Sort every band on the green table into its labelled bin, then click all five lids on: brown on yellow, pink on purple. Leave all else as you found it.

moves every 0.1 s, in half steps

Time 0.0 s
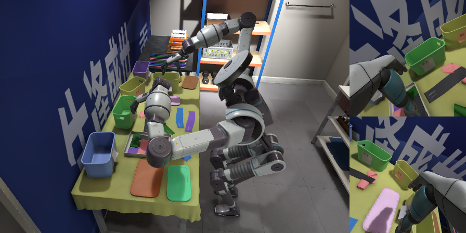C539 R502718656500600500401500513119t521486652i530630654m506630655e633623670 L457731547500600500599500488119t522514652i530370654m506370654e487701430

hold
R500498500 L500498500
R500490500e507508515 L500490500e499510504
R500480500e510512526 L500480500e500516508
R501472502e511506528 L501472502e501510510
R502466501e508496525 L502464501e503498510
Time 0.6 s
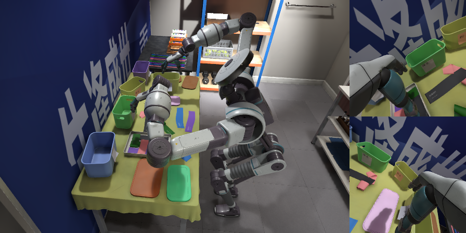C539 R502715656500600500401500513119t521486652i530630654m506630655e635624673 L457727547500600500599500488119t522514652i530370654m506370654e487703432

R502458499e507490523 L502456499e505490511
R499450498e509486522 L500450500e505484511
R499448498500500500500e508486520 L500448500e503480511
R500452500e507482517 L500454500e505478509
R500458500e504480513 L500458500501500502500e506476506
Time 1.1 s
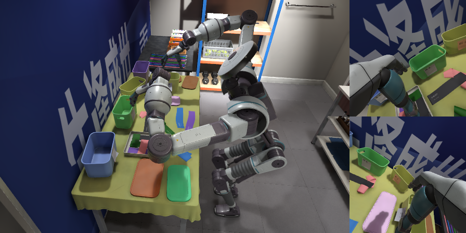C539 R502702656500600500401500513119t521486652i530630654m506630655e637621679 L458715547500600500599500488119t522514652i530370654m506370654e488698434

R500458500e503478511 L500460500e506476506
R498460501e502478512 L500460500e504474507
R500458500e502478512 L500458500e504472507
R500460500e503476511 L500458500e504472507
R500460500501500502500e503474510 L500458500e504470507
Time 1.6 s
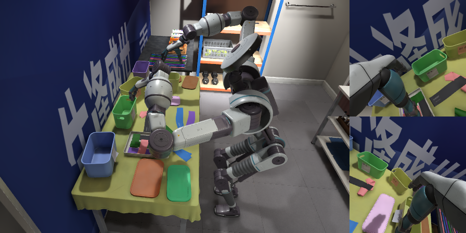C539 R502691656500600500401500513119t521486652i530630654m506630655e637615682 L458704547499600501599501488119t522514652i530370654m506370654e489691436

R500458500e503474510 L500458500e504470507
R500456500e501474510 L500458500e504468507
R500458500e501472510 L500458500e506468505
R500456500e501472510 L498454501e506464505
R500454500e501472510 L498454501e506464505
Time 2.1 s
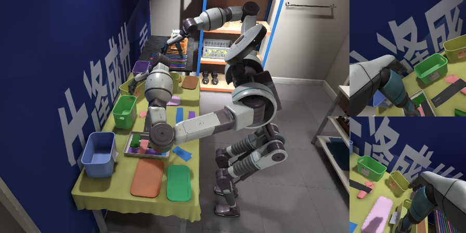C539 R502680656499600500401499513119t521486652i530630654m506630655e638608684 L458693547500600501599500488119t522514652i530370654m506370654e491683437

R500452500e501472510 L500454500e506464506
R500454500e500470508 L502456499e506464505
R500458500e500470508 L502456499e507464504
R500456500e500470508 L500454500e508464506
R500452500e501470510 L500452500e508462506
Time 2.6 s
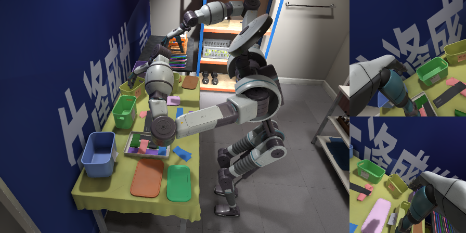C539 R502669656499600500401499513119t521486652i530630654m506630655e638601686 L458681547500600500599500488119t522514652i530370654m506370654e493674438

R500454500e500468508 L500454500499500502500e510462505
R502458499e500468508 L500458500e511462503
R502458499e502468508 L500456500e513460502
R500454500501500502500e503470510 L500454500e513460502
R500456500e500468508 L502456499e516462504
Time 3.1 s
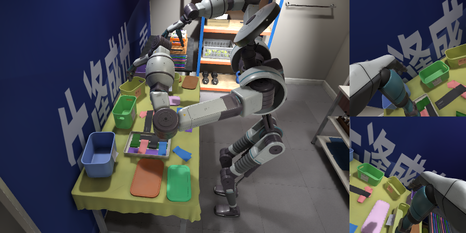C539 R502657656499600500401499513119t521486652i530630654m506630655e638593688 L458669547499600500599501488119t522514652i530370654m506370654e495664440

R500456500e500466508 L500456500e518462503
R500458500e499466509 L500458500e520460502
R500458500e498464507 L500458500e522462504
R500464500e498464507 L500464500e526466504
R500470500e497460503 L500470500e530468503
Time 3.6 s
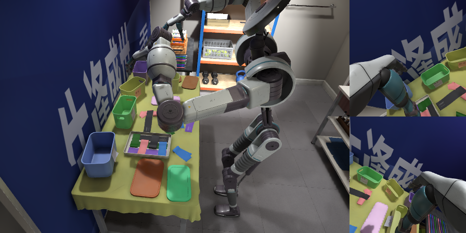C539 R502646656499600500401499512119t521486652i530630654m506630655e638583690 L458658547499600500599501488119t522514652i530370654m506370654e501654441

R498480501499500498500e494464502 L500482500501500498500e528476502
R498492501e492478502 L498494501e521494506
R496502501499500498500e493498504 L496506501e511514509
R496502501e497506503 L496506501500500500500e502516508
Re501506502
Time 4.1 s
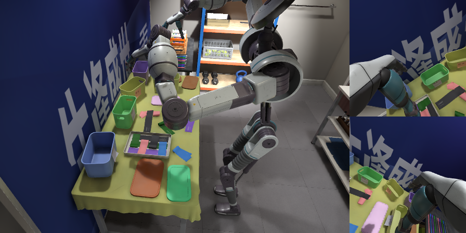C539 R501645656501600500401501513119t521486652i530630654m506630655e636579691 L457658547501600500599499488119t522514652i530370654m506370654e505653442

hold
hold
R504496499500500500500
B500499500
B501495500
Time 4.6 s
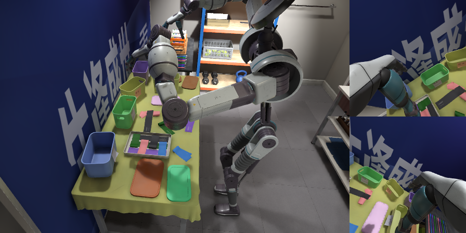C539 R502644656500600500401500513119t521486652i530630654m506630655e636579691 L458657547500600500599500488119t522514652i530370654m506370654e505653442

B501489501
B502483502
B503478502
B504474502
B504470503
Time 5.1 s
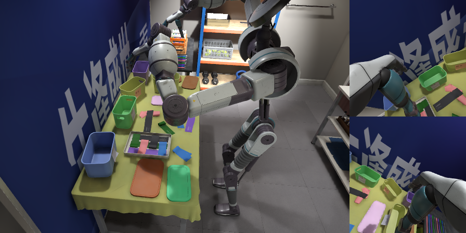C539 R501644664500600500401500512119t521486652i530630654m506630655e635579700 L457657555500600500599500488119t522514652i530370654m506370654e506653451

B504467503
B504465503
B505463503
B505461504
B505461504
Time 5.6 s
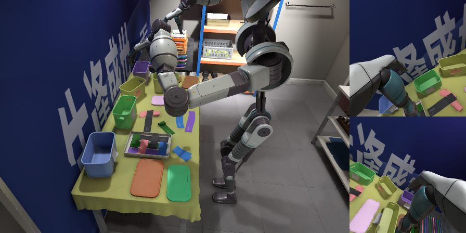C539 R499644681500600500401500511119t521486652i530630654m506630655e633579719 L457657571500600500599500489119t522514652i530370654m506370654e507653467

B505462503
B505463503
B505465503
B504469503
B504473503
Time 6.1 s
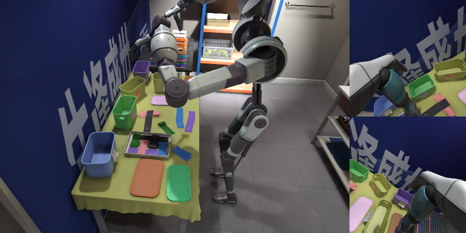C539 R497644699500600500400500510119t521486652i530630654m506630655e631579737 L456657588500600500600500490119t522514652i530370654m506370654e507653485

B503477502
B503481502
R499498496 B502486501
B501491501
hold
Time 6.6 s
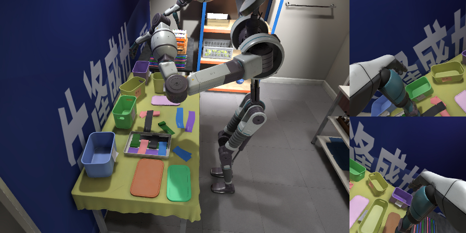C539 R496644707500600500400500509119t521486652i530630654m506630655e629579746 L456657596500600500600500491119t522514652i530370654m506370654e507653493

hold
hold
hold
hold
hold
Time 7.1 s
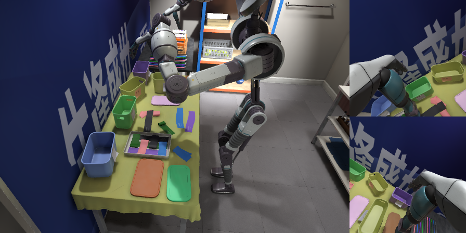C539 R496644706500600500400500509119t521486652i530630654m506630655e629579746 L456657596500600500600500491119t522514652i530370654m506370654e507653493

hold
hold
hold
hold
R500500500
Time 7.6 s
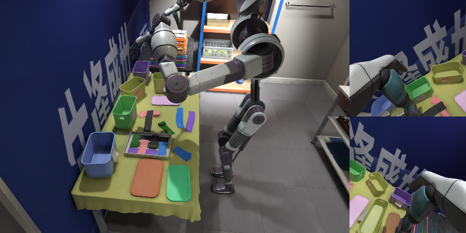C539 R496644706500600500400500509119t521486652i530630654m506630655e629579746 L456657596500600500600500491119t522514652i530370654m506370654e507653493

R501504504
R503508510500502500500
R504514515
R505518519498504501500e509530512
R506526523e510540516
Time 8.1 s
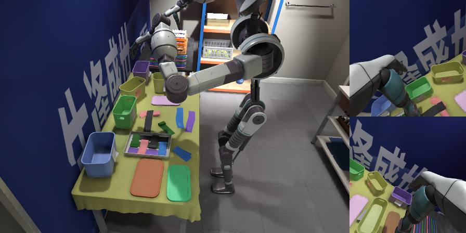C539 R497647709500600499401500511119t521486652i530630654m506630655e631582748 L456657596500600500600500491119t522514652i530370654m506370654e507653493

R507532527498504499500e509544516
R508536529498504499500e511550518
R507544527498506499500e509556518
R507552525496506499500e509562518
R506558523496506499500e507566517
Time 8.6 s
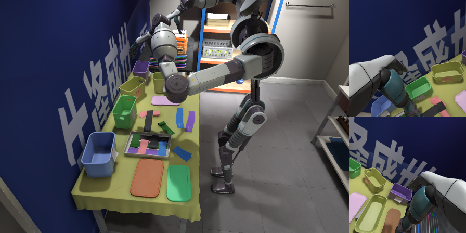C539 R499657716501600496401501515119t521486652i530630654m506630655e633596752 L456657596500600500600500491119t522514652i530370654m506370654e507653493

R505564519498504499500e505576517
R504570514498504499500e498582515
R499574504495502497500e493590514
R495578497e490592509
R491582488497500497500
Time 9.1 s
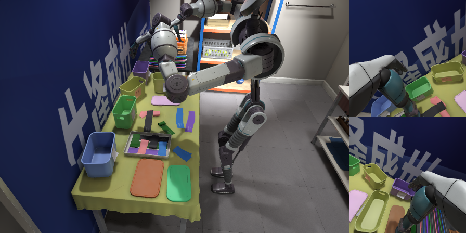C539 R499675718502600492402504517119t521486652i530630654m506630655e633617756 L456657596500600500600500491119t522514652i530370654m506370654e507653493

R485584475497500497500
R482582465497498497500e469598500
R477580454498496499500e464588495
R472576443498494499500e456586491
R469574432498492499500e446590485
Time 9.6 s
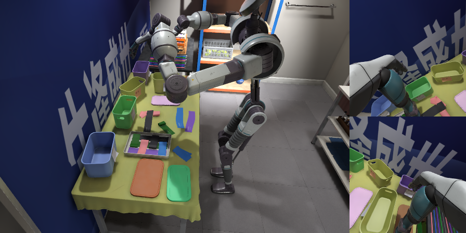C539 R494695709505599489401506515119t521486652i530630654m506630655e624643756 L456657596500600500600500491119t522514652i530370654m506370654e507653493

R468568426499490498500e443588482
R466564418500490500500e438582477
R464556410502490501500e435576474
R462548405502488501500e430568469
R465542402502486501500e431562467
